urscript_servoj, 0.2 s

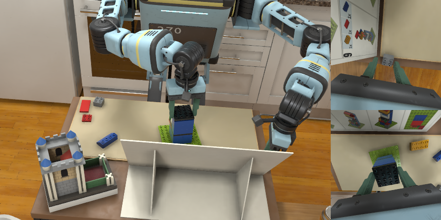R joints 118 4 -81 68 89 -99 50, 556 16 135, -1 1 -100, 24 -97 -1, 63. L joints 120 39 -101 67 103 -75 -72, 639 288 51, 7 -17 -98, -99 13 -9, 44. Torso joints 404. Base. Camera 1503 -28 956, -76 -1 -65, -6 100 5
servoj([2.0634, 0.0685, -1.4183, 1.1840, 1.5464, -1.7192, 0.8768]) # right
rq_move(110) # right
servoj([2.0897, 0.6773, -1.7634, 1.1691, 1.7927, -1.3004, -1.2572]) # left
rq_move(152) # left
set_torso([0.404])
set_base([0.000, 0.000, 0.0000])

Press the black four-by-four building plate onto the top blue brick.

servoj([2.0333, 0.0675, -1.4341, 1.1795, 1.5261, -1.6988, 0.8712]) # right
rq_move(132) # right
servoj([2.0873, 0.6705, -1.7625, 1.1547, 1.7953, -1.3026, -1.2646]) # left
